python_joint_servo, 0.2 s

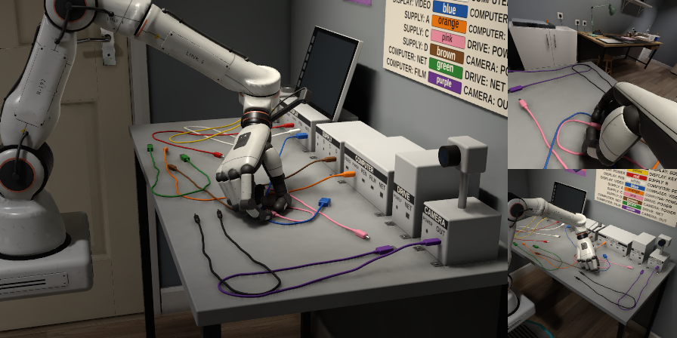R joints 7 16 106 -70 91 133, 541 -239 799, 28 -32 -91, -77 -64 -1, 6, tips 25 47 155, 25 86 156, 9 62 105, -14 57 94, -30 56 84. Torso joints 290. Base. Camera 186 -1503 1327, 23 92 -31, 97 -24 -1
arm.servo_j([0.114, 0.272, 1.849, -1.220, 1.584, 2.324])
arm.gripper.move(0.006)
arm.move_thumb(0.025, 0.047, 0.155)
arm.move_index(0.025, 0.086, 0.156)
arm.move_middle(0.009, 0.062, 0.105)
arm.move_ring(-0.014, 0.057, 0.094)
arm.move_little(-0.030, 0.056, 0.084)
torso.move(0.290)
base.move(0.000, 0.000, 0.000)

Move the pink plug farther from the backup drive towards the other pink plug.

arm.servo_j([0.114, 0.275, 1.851, -1.215, 1.578, 2.329])
arm.gripper.move(0.001)
arm.move_thumb(0.025, 0.051, 0.155)
arm.move_index(0.025, 0.084, 0.157)
arm.move_middle(0.009, 0.062, 0.106)
arm.move_ring(-0.014, 0.058, 0.093)
